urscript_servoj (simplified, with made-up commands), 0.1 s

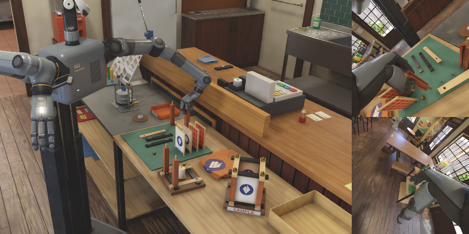R joints 74 133 -68 114 -94 72 -124, 417 -502 555, 0 -1 -100, 64 -77 0, 96, tips 17 -13 122, 29 106 123, 6 107 125, -18 107 121. L joints 37 82 -71 61 128 -88 -146, 352 577 190, -1 0 -100, 53 85 0, 18, tips 16 -29 123, 25 -64 124, 6 -64 124, -13 -42 57. Torso joints 888. Base. Camera 1273 -1203 1149, -44 78 -45, 87 50 2
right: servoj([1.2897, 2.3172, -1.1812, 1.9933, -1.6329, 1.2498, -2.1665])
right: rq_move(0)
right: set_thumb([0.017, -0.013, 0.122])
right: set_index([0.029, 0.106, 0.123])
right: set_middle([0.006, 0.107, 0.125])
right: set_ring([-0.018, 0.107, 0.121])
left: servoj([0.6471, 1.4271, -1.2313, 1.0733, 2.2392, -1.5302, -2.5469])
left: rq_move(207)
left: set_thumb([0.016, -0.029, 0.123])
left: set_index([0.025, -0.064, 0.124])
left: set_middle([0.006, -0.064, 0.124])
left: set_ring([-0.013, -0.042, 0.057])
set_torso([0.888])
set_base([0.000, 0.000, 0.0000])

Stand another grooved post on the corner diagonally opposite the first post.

right: servoj([1.2892, 2.3157, -1.1816, 1.9915, -1.6332, 1.2492, -2.1669])
left: servoj([0.6712, 1.5587, -1.1876, 1.2295, 2.2873, -1.5575, -2.4314])
left: rq_move(245)
left: set_thumb([0.018, -0.045, 0.119])
left: set_index([0.024, -0.056, 0.122])
left: set_middle([0.006, -0.056, 0.121])
left: set_ring([-0.013, -0.043, 0.057])
set_base([0.000, 0.000, 0.0001])
